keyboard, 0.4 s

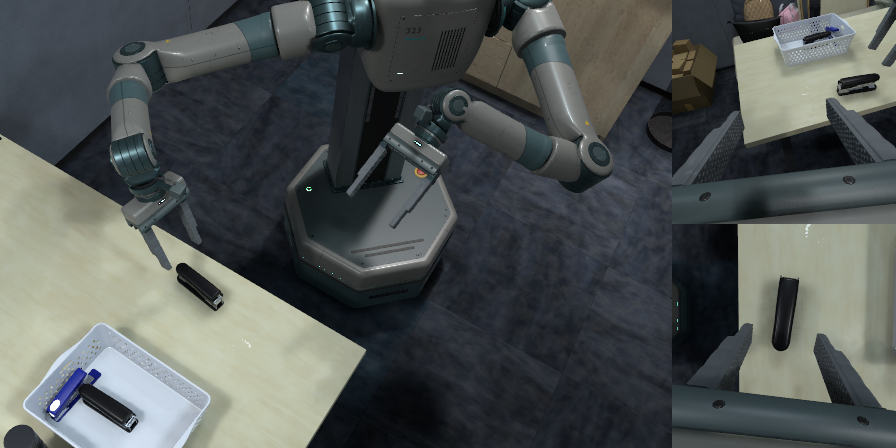R -215 1280 765, 27 94 -22, -63 0 -78, 75. L 178 1145 808, -57 47 -67, -76 0 65, 100. Camera 1409, 7 83 55, 100 -9 0

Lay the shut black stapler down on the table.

R> a2 r9 w2 x1
